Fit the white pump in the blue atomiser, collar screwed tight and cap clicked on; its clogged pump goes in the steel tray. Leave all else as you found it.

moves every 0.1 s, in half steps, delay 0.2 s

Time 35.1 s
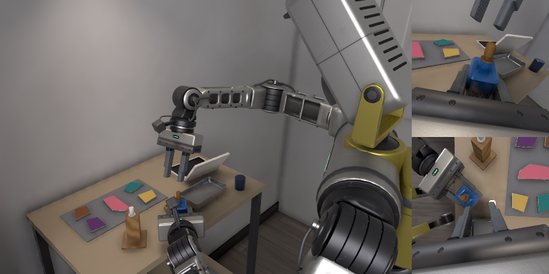C526 R479628451476591467418499557032e553590507 L481649449486517598599500514040e518653331

R519520468475554526500
R505534472479546524500
R490536479484538520500
R484532484491522513500
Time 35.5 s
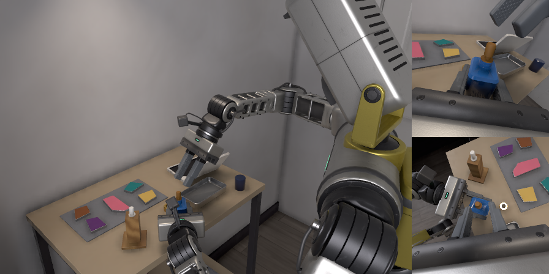C526 R483630445446577467446499584032e564596513 L481649449486517598599500514040e518653331

R485526490495508506500
R492514497
R498504500500500500477
hold
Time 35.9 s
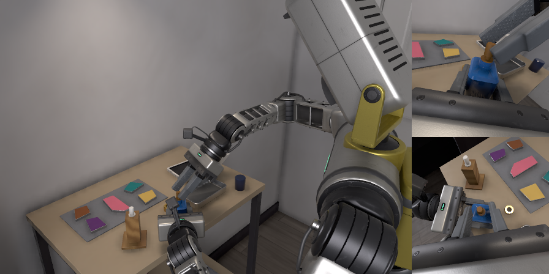C526 R481635442438572469455500590032e564601512 L481649449486517598599500514040e518653331

hold
hold
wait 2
R500474500
R500448500
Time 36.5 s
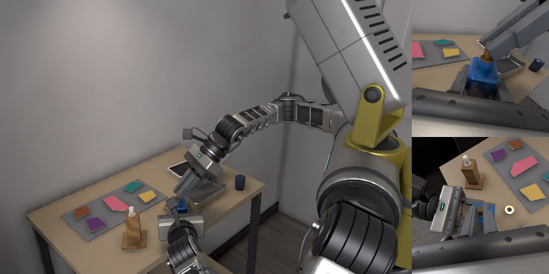C526 R481635442438572469455500589011e564601512 L481649449486517598599500514040e518653331

R500428498
R500418500
R502414504e494452501
R503422510500500498500e500452504
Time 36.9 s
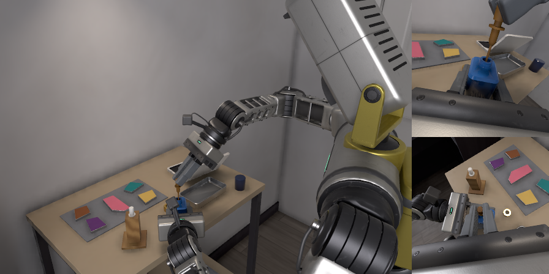C526 R481618443438572469455500589011e562594512 L481649449486517598599500514040e518653331

R507448525505498490500
R512480537510494481500
R517510548517488472500
R523530551522484464500
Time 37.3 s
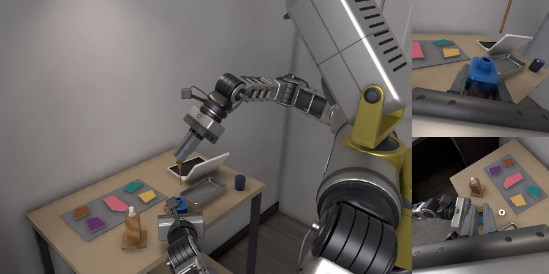C526 R482609447444578471454500589011e562586513 L481649449486517598599500514040e518654331

R523540549524482460500
R521546546526484461500
R522550544528484461500
R520552542528484463500
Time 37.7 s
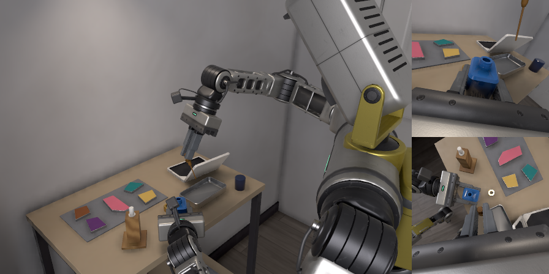C526 R487617458472594481443500582011e559583510 L481649449486517598599500514040e518654331

R518554540530484463500
R516554536532484465500
R515554532532484467500
R513554528531484469500
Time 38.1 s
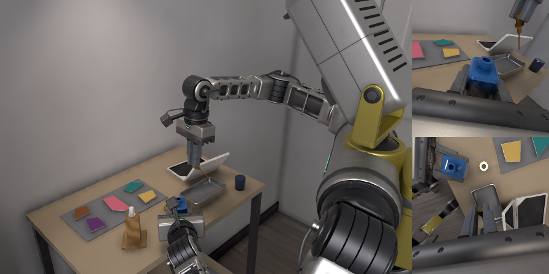C526 R491629467501600501433500574011e551583505 L481649449486517598599500514040e518654331

R510550519525488476500e471498473
R505542511516494486500e484490482
R501524506e489492489
hold
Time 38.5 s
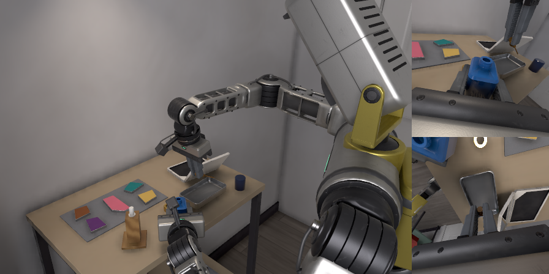C526 R494640471518596520426500568011e544582499 L481649449486517598599500514040e518653331

hold
hold
R502524502500496500500
R500546504500494500500
R496554498500496500500
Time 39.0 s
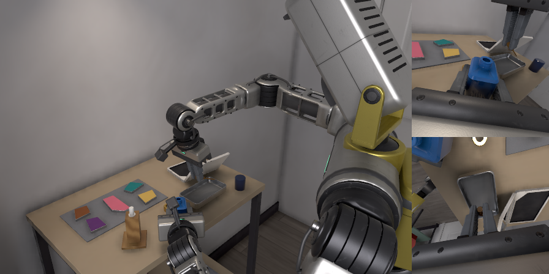C526 R493641472519596520426500567011e544583499 L481649449486517598599500514040e518654331

R491550489
R489544489
R493536493500500500497
R496522496
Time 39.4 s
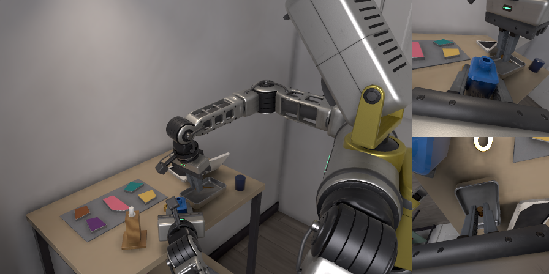C526 R492653471518596521424500565012e542589497 L481649449486517598599500514040e518654331

hold
hold
hold
hold
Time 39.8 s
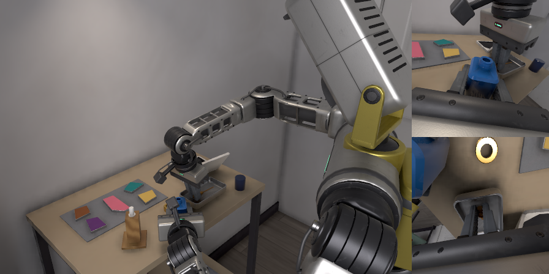C526 R492656470519596521424500565011e541590496 L481649449486517598599500514040e518654331

hold
R500500500500500502513
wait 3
R500484500
R500458500498498500500
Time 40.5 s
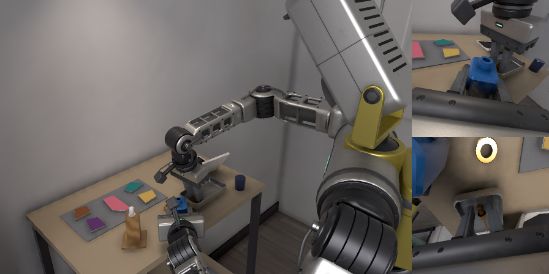C526 R492656470518596521424500565024e542590497 L481649449486517598599500514040e518654331

R493438491491498507500
R480430478478496518500
R467434466469494525500
R459446453465494529500
